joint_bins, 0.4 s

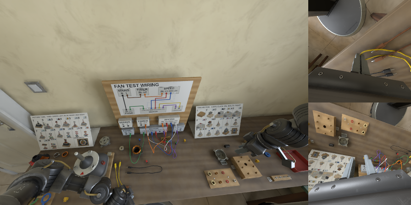R joints 68 89 -71 138 -77 -6 109, 325 -448 352, 17 11 -98, -48 88 1, 28. L joints 39 30 -117 110 -19 -58 81, 228 127 24, 16 -20 -97, 80 61 0, 2. Torso joints 922. Base. Camera 133 -6 865, 74 -6 -67, -7 -100 0

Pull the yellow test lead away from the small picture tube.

128 128 128 129 128 128 129 66 125 130 121 124 158 132 112 0 128 128 128 128
